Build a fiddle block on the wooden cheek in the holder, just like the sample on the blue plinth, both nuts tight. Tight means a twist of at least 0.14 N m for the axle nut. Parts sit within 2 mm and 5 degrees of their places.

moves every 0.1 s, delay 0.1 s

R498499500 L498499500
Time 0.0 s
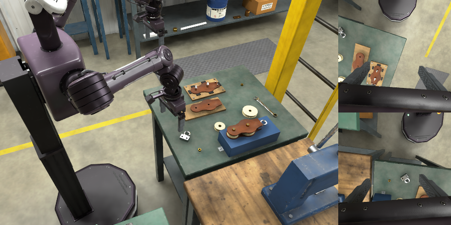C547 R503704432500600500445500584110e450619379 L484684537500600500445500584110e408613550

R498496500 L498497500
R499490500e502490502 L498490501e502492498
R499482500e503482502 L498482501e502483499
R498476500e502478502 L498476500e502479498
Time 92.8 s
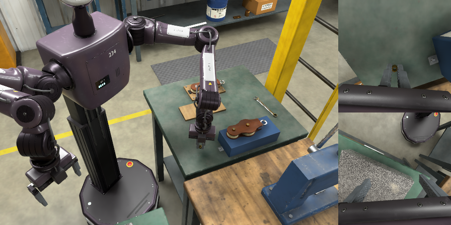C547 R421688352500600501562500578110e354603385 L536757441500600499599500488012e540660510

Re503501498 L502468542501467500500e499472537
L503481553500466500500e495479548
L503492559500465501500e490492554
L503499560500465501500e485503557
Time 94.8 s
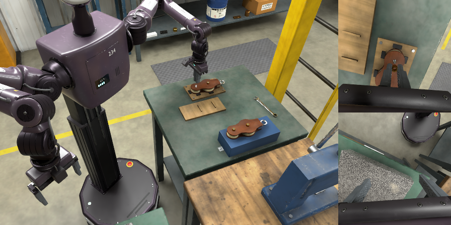C547 R421688352500600500562500578110e355603385 L539746541500600500450500586012e486649585

hold
hold
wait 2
L499500499
hold
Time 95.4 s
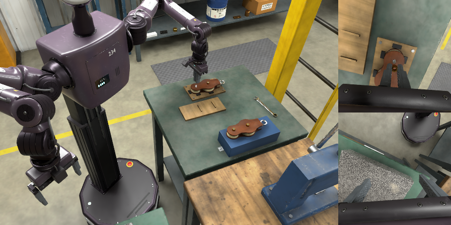C547 R421688352500600500562500578110e354603385 L539746541500600500449500586012e487649585

hold
hold
L498505500
L497510500
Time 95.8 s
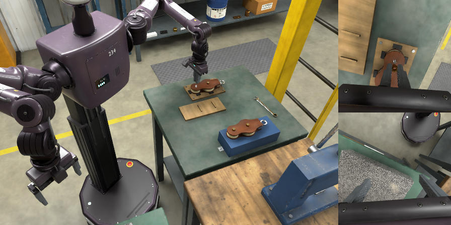C547 R421688352500600500562500578110e355603385 L539746541500600500449500586012e487649585

L498509500
L499507500
L499505500
L499503500
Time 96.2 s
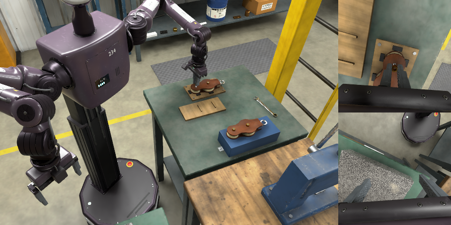C547 R421688352500600500562500578110e355603385 L538751541500600500450499586012e488649584

L499502501
L499502501
L499502500
L499502500
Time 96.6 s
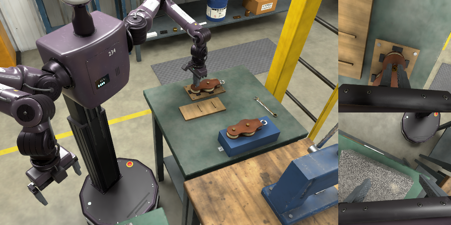C547 R421688352500600500562500578110e354603385 L538752541500600500449500586012e489649584

L499502500
L499501500
L499500500
hold
hold
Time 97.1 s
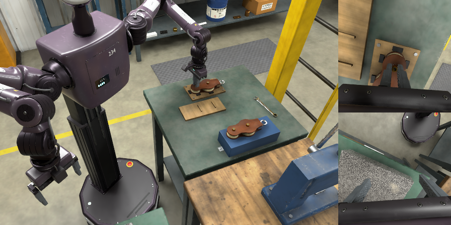C547 R421688352500600500562500578110e355603385 L538753541500600500449500586012e489649584

L499501501500524500500
L499501501500548500500e502498499
L499501501500556500500
L499501501500557500500
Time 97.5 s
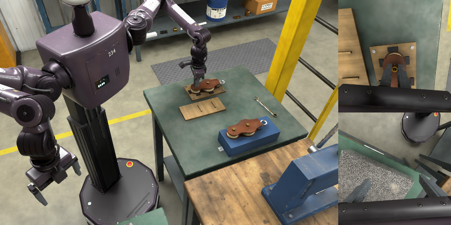C547 R421688352500600500562500578110e355603385 L538753541500600500493500600012e490649584

L500501501500558500500e503496499
L500501501500558500500
L500501501500557500500
L499501501500557500500e502497499
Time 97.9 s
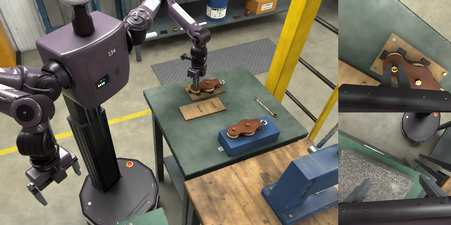C547 R421688352500600500562500578110e355603385 L538753541500600500573500569012e491646583

L499501501500557500500
L499501501500557500500
L499501501500557500500e502497499
L499501501500557500500
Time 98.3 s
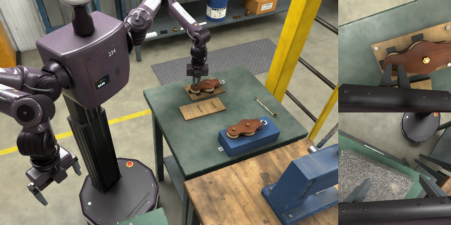C547 R421688352500600500562500578110e355603385 L538753541500600500599500488012e492644583

L499501501500557500500
L499501501500557500500
L500501501500557500500e502498499
L500501501500557500500
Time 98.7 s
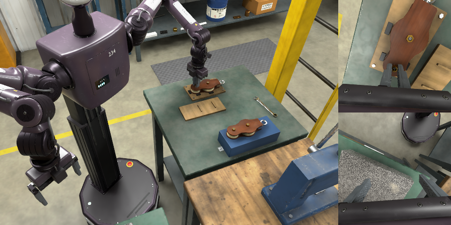C547 R421688352500600500562500578110e355603385 L538753541500600500555500416012e493642582

L500501501500557500500
L499501501500557500500
L499501501500557500500e502498499
L499501501500557500500
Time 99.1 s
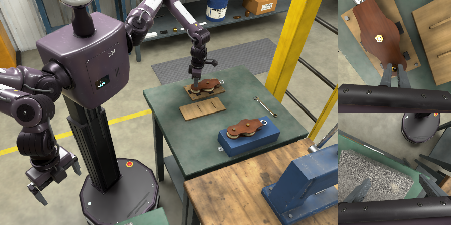C547 R421688352500600500562500578110e355603385 L538753541500600500471500404012e494640581

L499501501500557500500
L499501501500557500500e502498499
L500501501500557500500
L500501501500556500500
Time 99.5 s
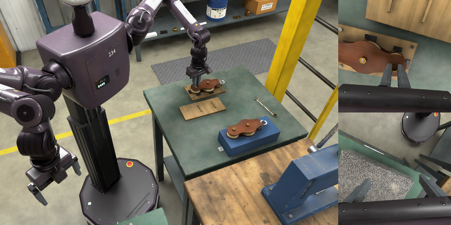C547 R421688352500600500562500578110e355603385 L538753541500600500408500461012e494639581

L499501501500547500500
L499501501500535500510
L499501501500520500500
hold
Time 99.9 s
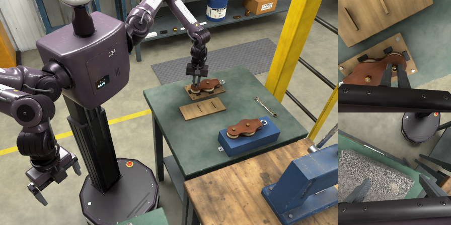C547 R421688352500600500562500578110e355603385 L538753541500600500403500523012e495637580

hold
hold
L500500500
hold
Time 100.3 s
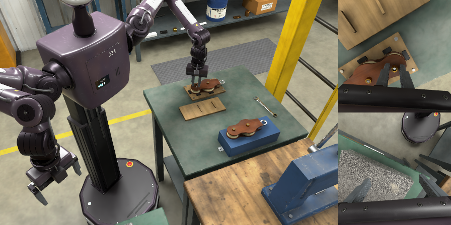C547 R421688352500600500562500578110e355603385 L538753541500600500403500525022e496637580

hold
hold
L499498501500475500500e498504502
L499498501500450500500
L499498500500443499500
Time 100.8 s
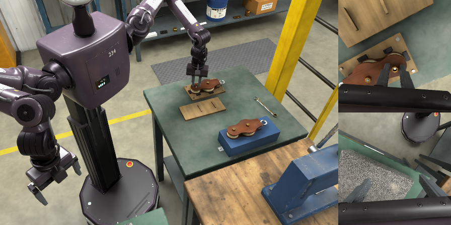C547 R421688352500600500562500578110e354603385 L538753541500600500400500510022e495638580

L499499500500442500500e498505502
L499499500500442500500
L499500500500442500500
L498500500500442500500e498506502
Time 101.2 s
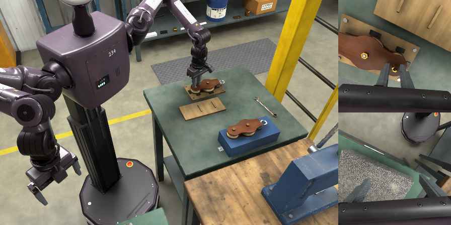C547 R421688352500600500562500578110e354603385 L538753541500600500429500429022e494640581

L499499500500441500500
L500499501500442499500
L498500501500442500500e497505502
L499499500500442500500
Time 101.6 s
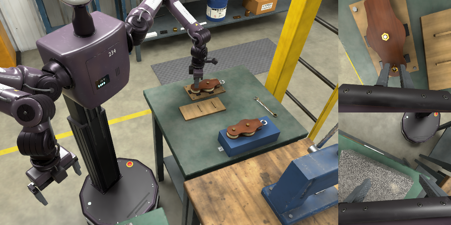C547 R421688352500600500562500578110e354603385 L538753541500600500511500401022e493641582

L499499500500442500500
L499500500500441500500e498505502
L499500500500442500500
L499499501500442500500
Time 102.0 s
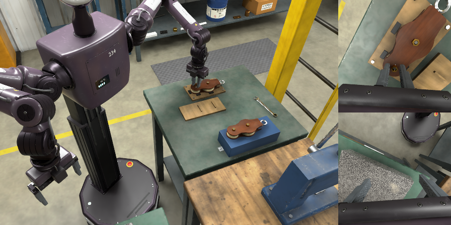C547 R421688352500600500562500578110e354603385 L538753541500600500584500446022e492644583

L498499501500442500500e498505501
L499499500500442500500
L499499500500442500500
L499500500500441500500e499506501
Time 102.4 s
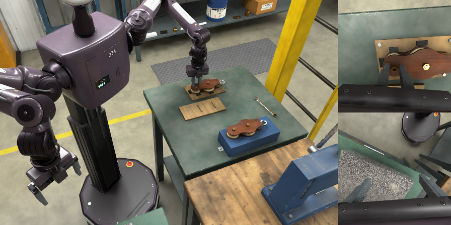C547 R421688352500600500562500578110e355603385 L538753541500600500595500532022e491645583

L499500500500441500500
L500499500499442500500
L499499501499443500500e498505501
L499499501500449500500
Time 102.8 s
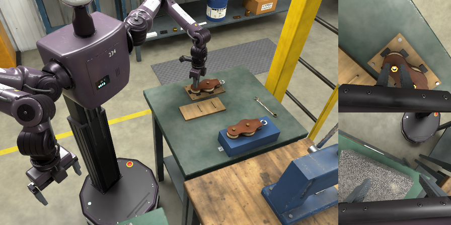C547 R421688352500600500562500578110e355603385 L538753541500600500534500594022e490647584

L499500500500458500478
L499500499500476500500
L499499499500492500500
L499499500
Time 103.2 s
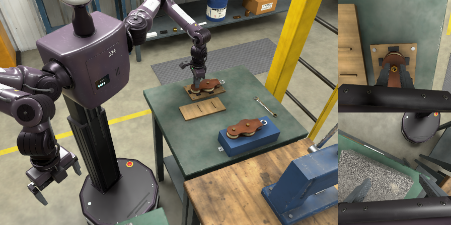C547 R421688352500600500562500578110e355603385 L538753541500600500474500597022e490648584

hold
hold
hold
hold
L499499501500525500500e500502500
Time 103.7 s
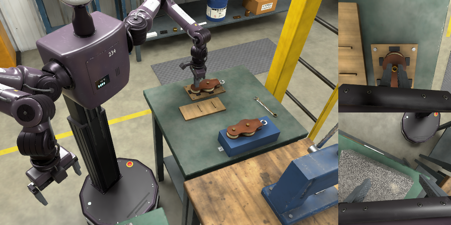C547 R421688352500600500562500578110e354603385 L538753541500600500473500596012e490648584

L499499501500550500500
L499499500500558500500
L499500500500558500500
L499500500500558500500e503496499
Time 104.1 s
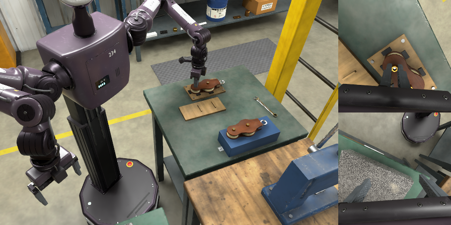C547 R421688352500600500562500578110e354603385 L538753541500600500552500585012e491647583

L499499501500558500500
L499499501500558500500
L499499501500558500500e502496499
L499499501500558500500
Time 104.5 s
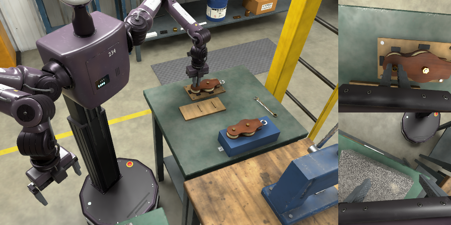C547 R421688352500600500562500578110e355603385 L538753540500600500597500524012e491645583

L499499501500558500500e502498499
L499500501500558499500
L500500501500559499500
L500499501500559500500e502497499
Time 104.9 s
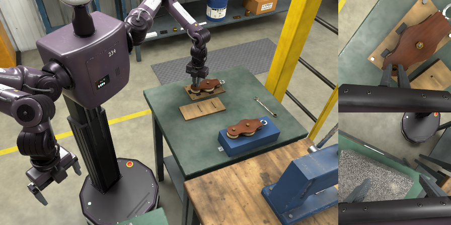C547 R421688352500600500562500578110e354603385 L538753541500600500579500439012e492643583

L500499501500558500500
L500499501500558500500
L499500500500558499500
L499500500500558499500e501498499
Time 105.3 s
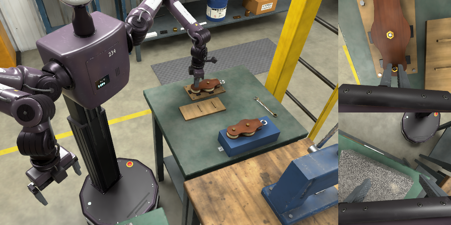C547 R421688352500600500562500578110e355603385 L538753541500600500502500400012e493641582

L499499500500558500500
L499499500500558500500
L499499500500558500500
L499499500500558500500e502498499
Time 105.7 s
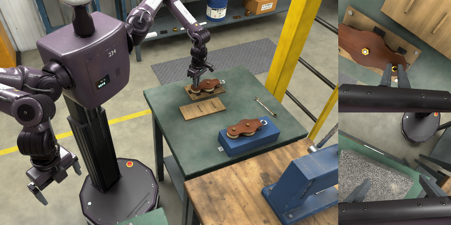C547 R421688352500600500562500578110e355603385 L538753541500600500424500435012e494640581

L499499500500557500500
L499499500500552500500
L499499500500542500510
L498499500500524500500
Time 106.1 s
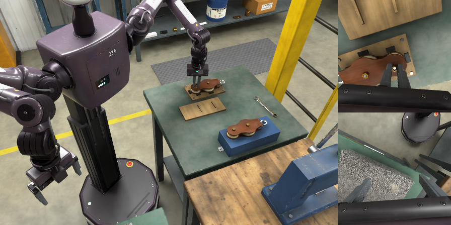C547 R421688352500600500562500578110e355603385 L538753541500600500401500511012e495638580

L498499500500508500500
hold
hold
hold
